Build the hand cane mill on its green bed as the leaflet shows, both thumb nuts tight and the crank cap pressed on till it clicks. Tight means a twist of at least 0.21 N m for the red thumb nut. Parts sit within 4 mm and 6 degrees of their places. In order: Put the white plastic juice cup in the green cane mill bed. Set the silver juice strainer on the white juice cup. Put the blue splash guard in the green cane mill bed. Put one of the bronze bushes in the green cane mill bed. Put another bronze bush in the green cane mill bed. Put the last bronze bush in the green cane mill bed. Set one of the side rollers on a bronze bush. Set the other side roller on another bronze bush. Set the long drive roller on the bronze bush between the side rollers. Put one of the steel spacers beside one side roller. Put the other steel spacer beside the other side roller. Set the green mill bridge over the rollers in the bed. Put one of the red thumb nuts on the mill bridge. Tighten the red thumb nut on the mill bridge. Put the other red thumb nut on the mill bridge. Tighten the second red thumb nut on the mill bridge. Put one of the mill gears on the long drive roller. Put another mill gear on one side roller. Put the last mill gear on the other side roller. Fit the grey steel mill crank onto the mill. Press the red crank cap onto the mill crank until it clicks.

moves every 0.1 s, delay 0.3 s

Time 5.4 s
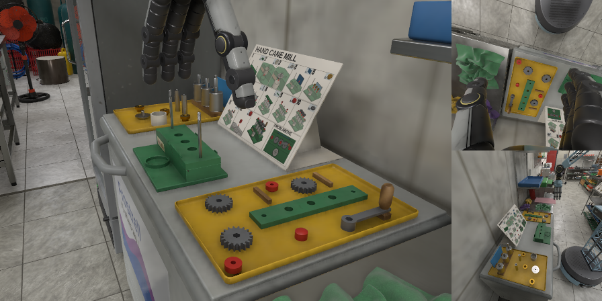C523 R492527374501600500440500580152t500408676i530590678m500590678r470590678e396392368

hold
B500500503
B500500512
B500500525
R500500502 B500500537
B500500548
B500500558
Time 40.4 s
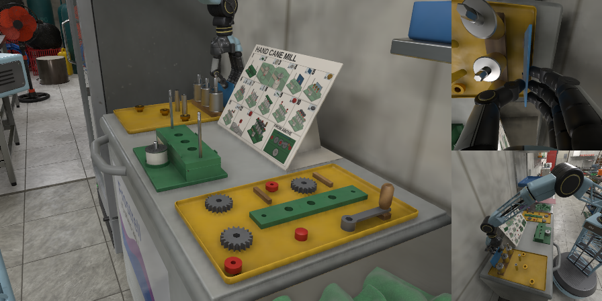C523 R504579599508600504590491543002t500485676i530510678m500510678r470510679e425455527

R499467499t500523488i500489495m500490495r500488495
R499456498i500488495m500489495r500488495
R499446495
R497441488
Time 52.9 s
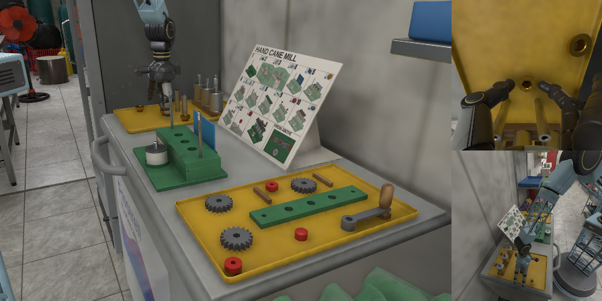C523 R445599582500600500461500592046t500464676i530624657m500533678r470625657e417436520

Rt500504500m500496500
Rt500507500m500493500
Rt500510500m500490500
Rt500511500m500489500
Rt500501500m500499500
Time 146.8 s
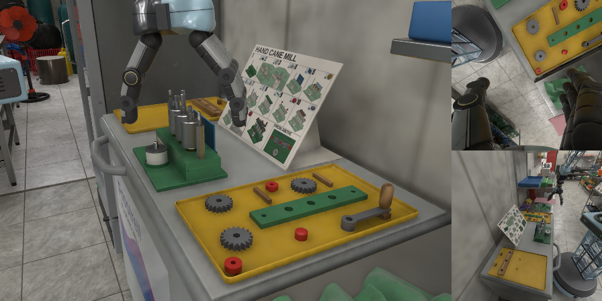C523 R487542387505600498599495485145t500414676i530583679m500582678r470583678e416394440

R546502523502521504500t500507499i500490499m500490499r500490499
R547502524503521504500t500506499i500490499m500489499r500489499
R547503523503521504500t500506500i500489500m500489500r500489500
R546503524503521503500t500508500i500489500m500489500r500489500
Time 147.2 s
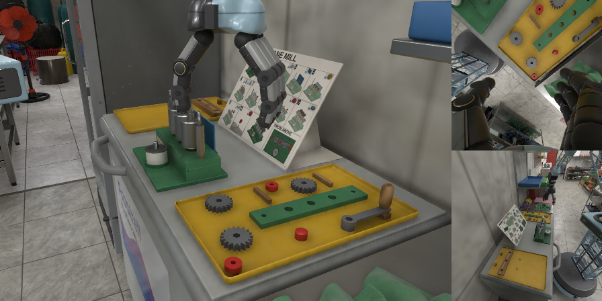C523 R503542395499600499592501460124t500424677i530572679m500571678r470572678e427401447

R546503524503521503500t500509499i500489500m500489500r500489500e531531513
R546503523504521503500t500509500i500489500m500489500r500489500
R546505523504521502500t500510500i500489500m500489500r500489500
R544507521504520501500t500510500i500489500m500489500r500489500
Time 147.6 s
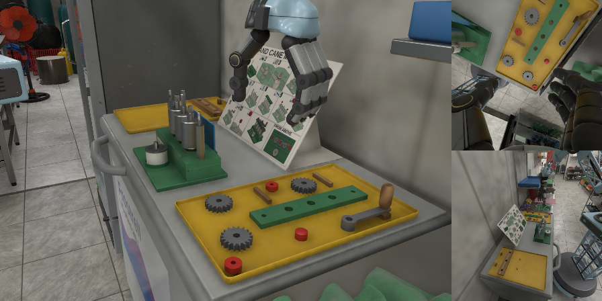C523 R525543406493600505572509431099t500433676i530556678m500555678r470556678e445417455

R537509518504517501500t500511500i500489500m500489500r500489500
R528512514503513500500t500510500i500495500m500495500r500495500
R517514509502508500500t500510500i500495500m500495500r500495500
R507516504t500511500i500496500r500496500
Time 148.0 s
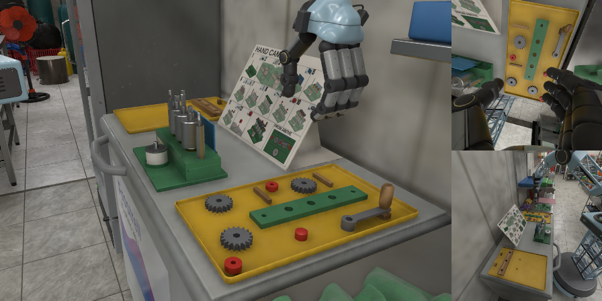C523 R543546416491599513549515414075t500444676i530543678m500542678r470543678e456430456

R501514500501501499500t500511500
R499508498t500502500m500498500
Rt500501500m500499500
Rt500503500
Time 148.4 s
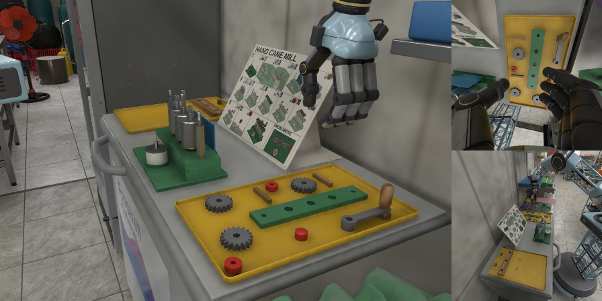C523 R548553418492599515543517411058t500456676i530538678m500538678r470538678e460436455

Rt500504499i500499500m500499500r500499500
Rt500507499i500496500m500497500r500497500
Rt500502500i500499500m500501500r500499500
Ri500501500m500501500
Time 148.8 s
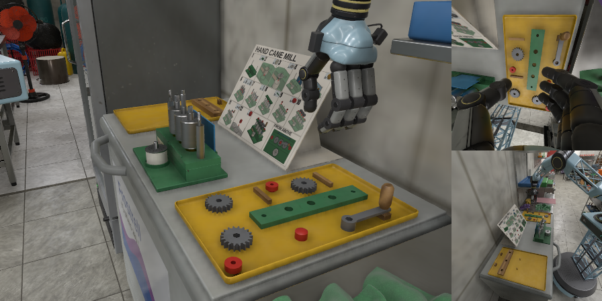C523 R548553418493599515543517411055t500459676i530537678m500537678r470537678e460436455

Rr500501500
R500502500
R501508499500501500500
R502520498500502500500
R502535498e511519502
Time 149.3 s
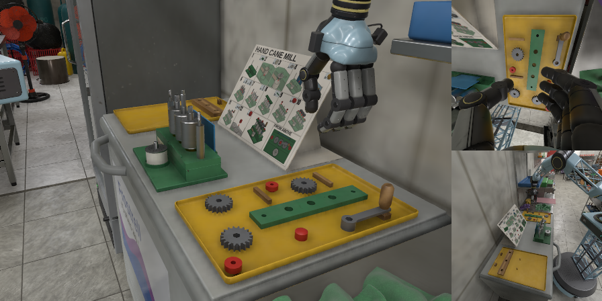C523 R548553418493599515543517411052t500461676i530537678m500537678r470536678e460436455

R501547499
R500555500
R500558499500501499500
R499557499
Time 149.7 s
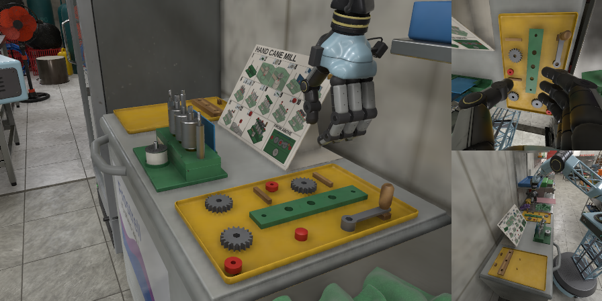C523 R549564417493599516541517410053t500461676i530537678m500537678r470537678e465443455

R499549500
R499537501e510523501
R500526500
R500518500
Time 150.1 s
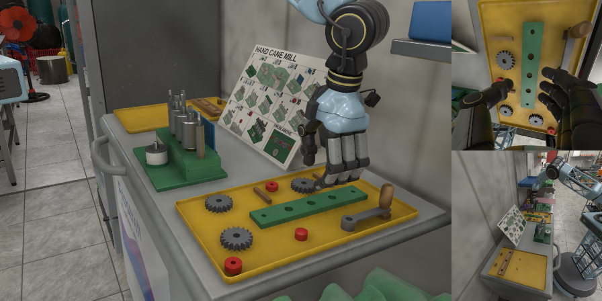C523 R549588417493598516540518410053t500461676i530537678m500537678r470537678e472455453

R499512499
hold
R500501500
R500501501
